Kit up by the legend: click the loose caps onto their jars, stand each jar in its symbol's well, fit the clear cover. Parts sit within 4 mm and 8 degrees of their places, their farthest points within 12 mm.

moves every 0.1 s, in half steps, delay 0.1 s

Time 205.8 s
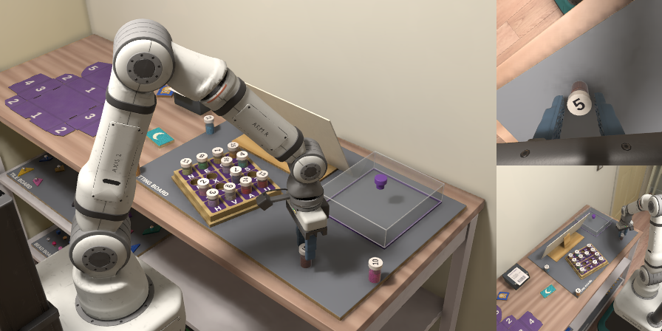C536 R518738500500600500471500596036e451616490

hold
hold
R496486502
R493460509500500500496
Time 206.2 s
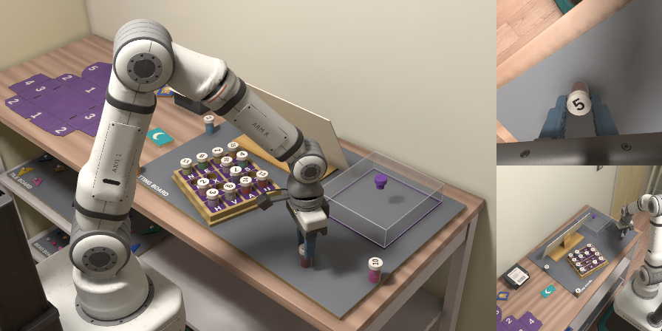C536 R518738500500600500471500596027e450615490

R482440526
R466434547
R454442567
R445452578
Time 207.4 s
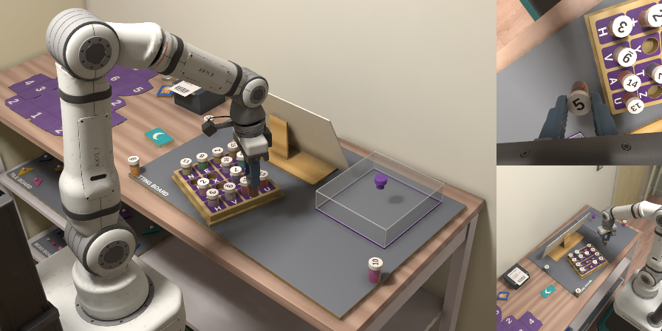C536 R487718544501600500471501596027e426610493

R438510590
R440512588
R440518588
R440524588
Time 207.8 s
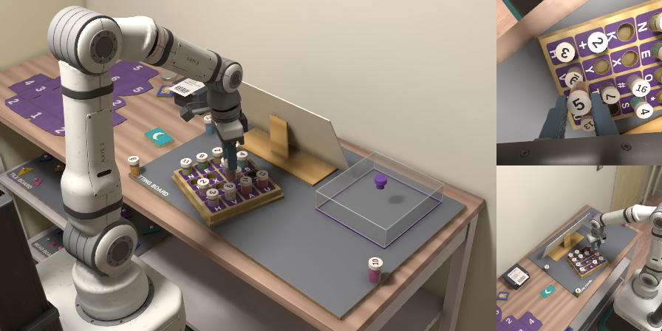C536 R474720563501600500471500596027e427611500

R449532577
R461538558
R477536534
R491526515
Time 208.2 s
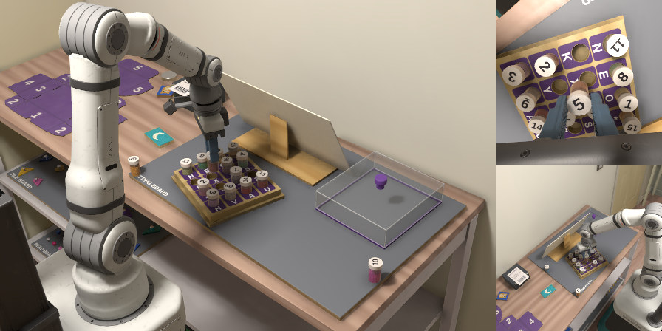C536 R466726574500600500471500596027e429613509

R498512502
hold
R500500500
hold
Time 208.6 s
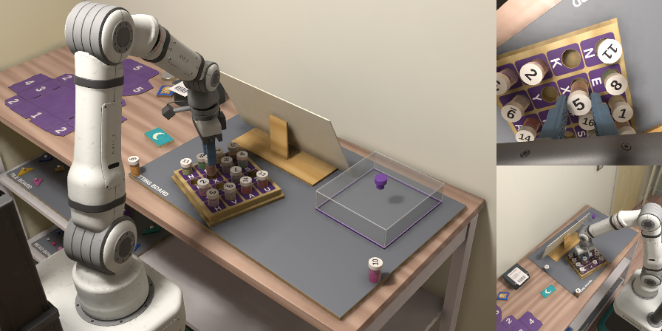C536 R465729575500600500471500596027e430614510

hold
hold
R500514500
R500528500
R500532500
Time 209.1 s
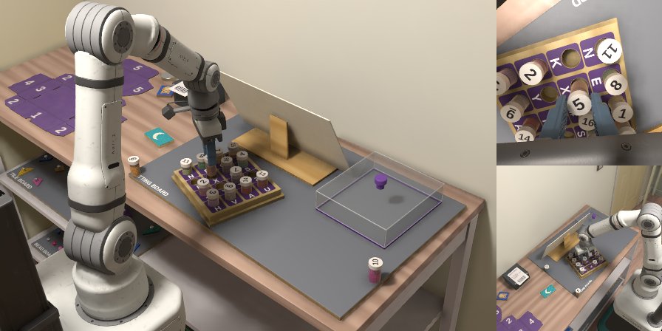C536 R465731575500600500471500596027e430614512

R500526498
R498514498
R500506500
hold
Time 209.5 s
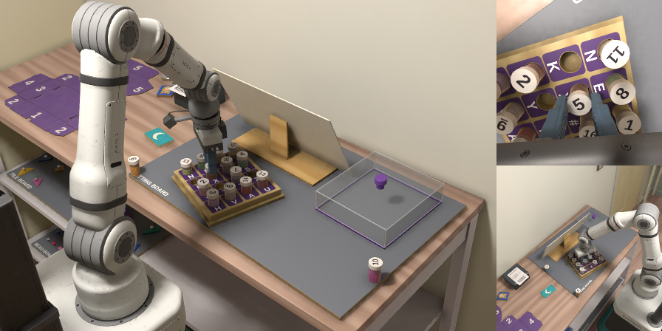C536 R465735575500600500471500596027e431615514

R500500500
R500500500500500500510
R500500500500500500508
hold
hold
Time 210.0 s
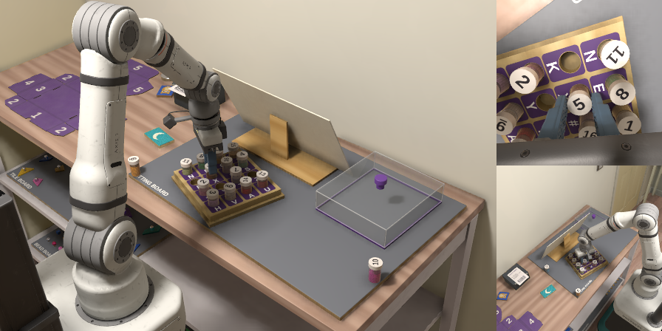C536 R465735575500600500471500596035e432615514

R500494500
R500470502502504496500
R499446510501508492500
R494438543501514488500
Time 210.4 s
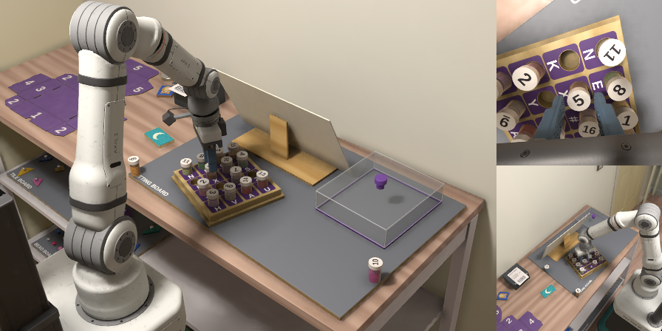C536 R465730576503600501473500596035e429614511

R489450579500520484500
R486472604500524480500
R484488610500526480500
R486498612500524480500
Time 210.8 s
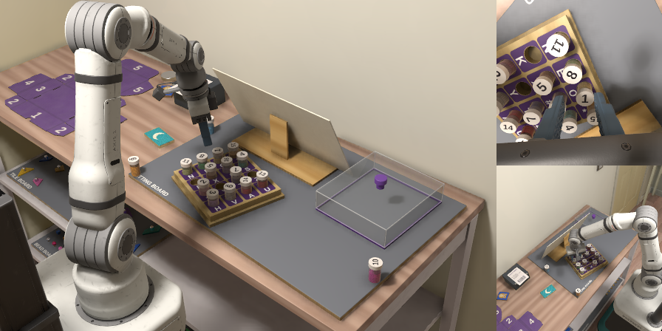C536 R462723595516599499489502599035e428616520

R486504612502524480500
R488508612502524480500
R490510609502524480500
R496518609502524480500
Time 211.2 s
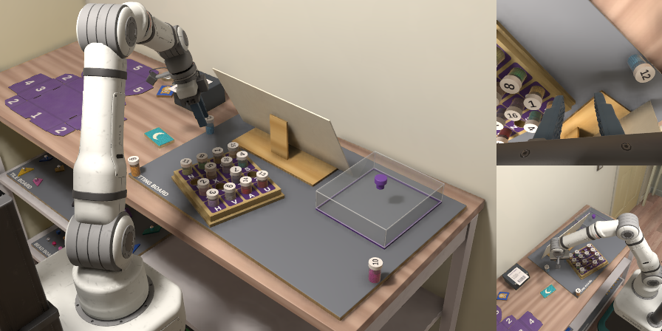C536 R459724621531595495509502600035e426626539

R502526604502524480500
R508534582502518484500
R513538555501512490500
R510530525501506494500
